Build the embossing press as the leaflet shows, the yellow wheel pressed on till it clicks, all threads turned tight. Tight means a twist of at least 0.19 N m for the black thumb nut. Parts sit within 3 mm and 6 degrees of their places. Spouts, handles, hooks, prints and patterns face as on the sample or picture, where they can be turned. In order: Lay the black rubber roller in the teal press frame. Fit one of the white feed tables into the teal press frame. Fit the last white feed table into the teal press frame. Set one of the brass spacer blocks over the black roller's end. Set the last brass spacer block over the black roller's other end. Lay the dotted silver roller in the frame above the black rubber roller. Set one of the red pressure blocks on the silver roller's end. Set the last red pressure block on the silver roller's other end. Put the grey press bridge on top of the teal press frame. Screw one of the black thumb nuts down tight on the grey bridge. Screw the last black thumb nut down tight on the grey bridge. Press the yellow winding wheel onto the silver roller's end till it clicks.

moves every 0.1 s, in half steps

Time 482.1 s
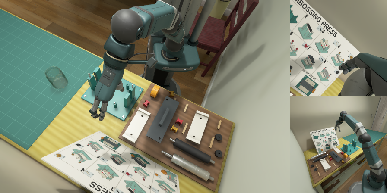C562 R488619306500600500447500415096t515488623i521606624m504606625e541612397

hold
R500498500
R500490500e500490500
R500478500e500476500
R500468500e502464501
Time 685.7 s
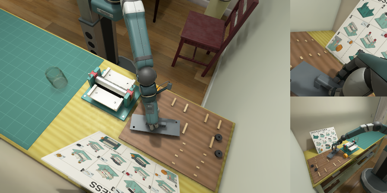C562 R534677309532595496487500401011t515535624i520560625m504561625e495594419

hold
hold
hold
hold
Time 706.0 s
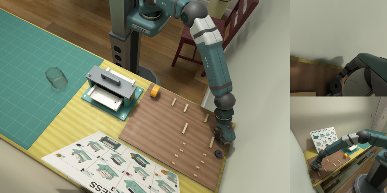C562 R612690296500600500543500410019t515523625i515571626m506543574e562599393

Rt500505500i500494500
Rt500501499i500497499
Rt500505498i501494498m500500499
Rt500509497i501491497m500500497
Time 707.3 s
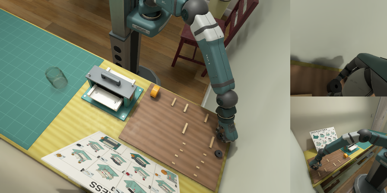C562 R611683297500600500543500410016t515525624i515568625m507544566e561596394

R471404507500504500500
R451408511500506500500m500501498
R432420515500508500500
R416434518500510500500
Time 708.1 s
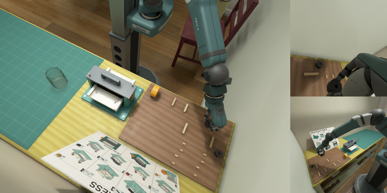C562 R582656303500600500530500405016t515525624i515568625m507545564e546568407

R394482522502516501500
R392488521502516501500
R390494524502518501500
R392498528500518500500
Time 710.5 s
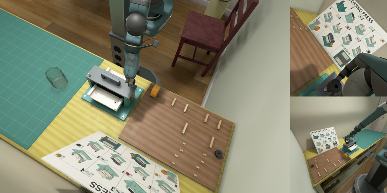C562 R503653349500600501477501403016t515525624i515568625m507545564e521544444

B504500500
hold
hold
hold
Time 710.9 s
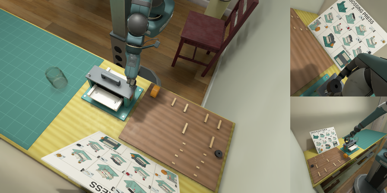C562 R504653348500600501477501403016t515525624i515568625m507545564e522544443

hold
hold
hold
hold
R500508500
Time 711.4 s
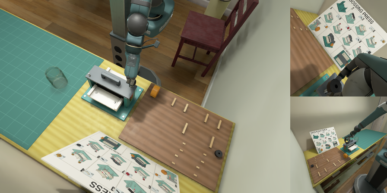C562 R504653348500600501477501403016t515525624i515568625m507545564e522544443

R501516498
R501520498
R500516500
R502514501
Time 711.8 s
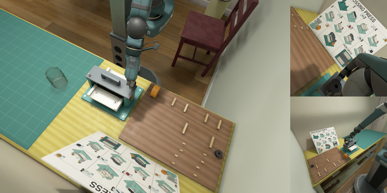C562 R504656348500600501477501403016t515525624i515568625m507545564e522545441

R502514501
R500510500
hold
hold
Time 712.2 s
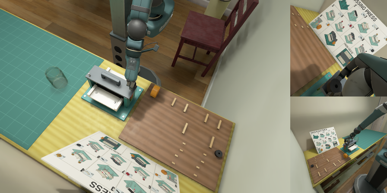C562 R504658348500600500477500403016t516525624i515568625m507545564e522545439

Rt500508499m500500499
Rt500506499i501493498
R500502500t500502500i500498500
R499504502t500499500i500501500m500500501
R486502504500504500500t500497500i500503500m500500501
R471502504500506500500t500496500i500503500
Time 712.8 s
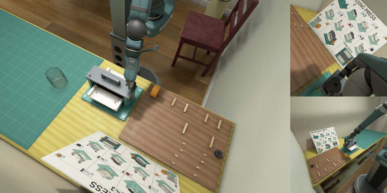C562 R503659348500600501476501403019t515523624i515570625m507545564e521545439

R466502487499506502500t500497500i500502500
R475500471i500502500m500499504
R505500478500498500500m500500506
R538498493500492500500m500500506
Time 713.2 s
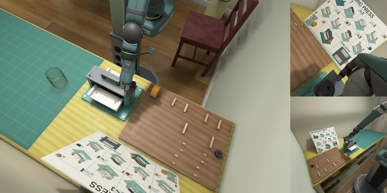C562 R500659345500600500475500403026t511517624i515573625m507544568e520546436

R553498490500488500500m500500504
R554500483500488500500t506506500
R541500514498492499500t506509500
R524500555t504510499
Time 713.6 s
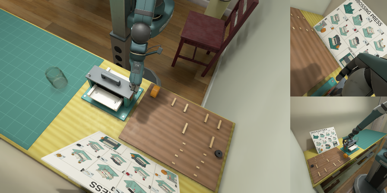C562 R509659346500600500482500402023t516521625i515573625m507544571e522546437

R494498553498504499500t501503500m500500501
R463498521500510500500t499499500m500500502
R445502509503514500500t498498500m500500502
R440502517501514498500i499494499
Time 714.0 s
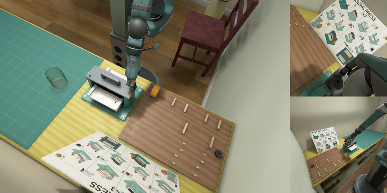C562 R503659351500600500475500403025t516521624i515578626m507544573e522544442

R455500491i500493499
R476500445i500494499
R507504446502494501500i500499500m500500501
R535502480500490500500
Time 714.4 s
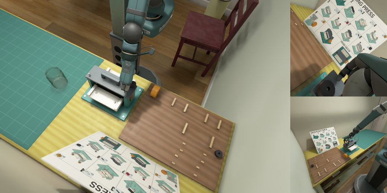C562 R500659344500600501476501403026t510517624i515572625m507544573e520546437

R553498493497488500500
R556500484500488500500t508505500i500501500
R541502511500492500500t507507500
R523502554t504508500
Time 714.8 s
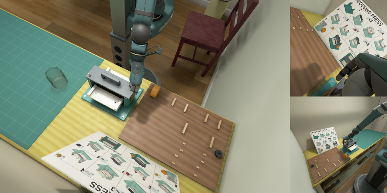C562 R509659346500600500482500402023t516521624i515573625m507544574e522546437

R493498554498504499500t500502500
R465498523500510500500t499499500
R445502509501514498500t498498500
R442502516501514498500i499494500
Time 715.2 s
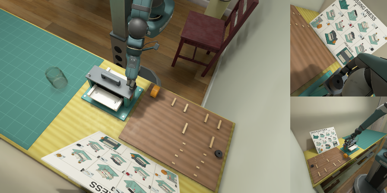C562 R503659351500600500475500403026t516521624i515579625m507544574e522544442

R455500491i499492500
R475500447i500493500
R504502446502496501500i500498500
R537502479500490500500i500501500
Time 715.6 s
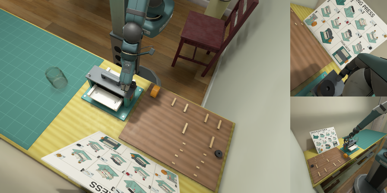C562 R500659344500600501475501403026t510517624i515571626m507544574e520546436

R555498491497488500500
R556500484497488500500t507505500
R541502511500492500500t506508500i500501500
R523500556t504509500
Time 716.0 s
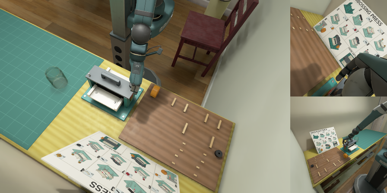C562 R509660346500600500482500402023t516521624i515573626m507544574e522546437

R493496554500504500500t501503500
R463498521500510500500t499499500
R447504507501514498500
R440502517501514498500i499494499
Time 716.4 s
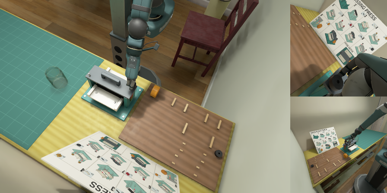C562 R503659351500600500475500403025t516521625i515579626m507544574e522545442

R455500491500508500500i499493499
R475500447i500493499
R506504444500496500500i500498500
R537502479500490500500i500501500
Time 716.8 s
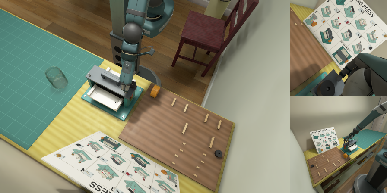C562 R500659344500600501475501403026t510517624i515572625m507544574e520546436

R553498493499488502500
R556500484499488502500t508505500i500501500
R541502511500492500500t506508499
R524500555t504508499
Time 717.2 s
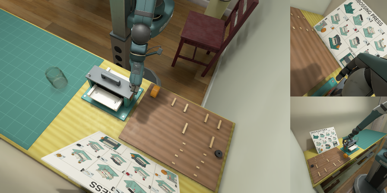C562 R509660346500600501482501402023t516521624i515573625m507544574e522546437

R493496554498504499500t500502500
R463498521500510500500t499499500
R445504509501514498500
R442502524501514498500t499499500
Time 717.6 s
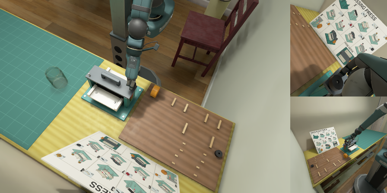C562 R503659351500600500475500403025t516521624i515578626m507544574e522545441

R464500530500510500500i500493499
Ri500493499
Ri500497500
Ri500500501
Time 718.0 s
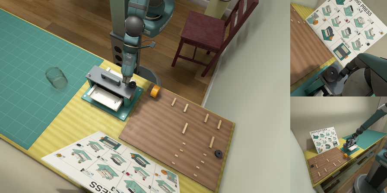C562 R500659354500600500473500404022t516521624i515572625m507544574e521544443

hold
Ri500501500
R494500479
R486498443
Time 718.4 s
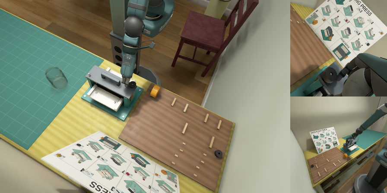C562 R499659352500600500473500404023t516521624i515573625m507544574e521545442

R496498436500496500500
R527500465500492500500
R550500490500488500500
R556498484499488502500
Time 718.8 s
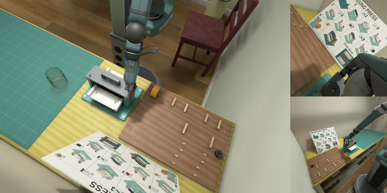C562 R505659345500600501479501402028t512515624i515573625m507544574e521546437

R548500496497490500500t506506500
R536500538498494499500t504508500
R509500560500500500500
R477498536500508500500t499501500
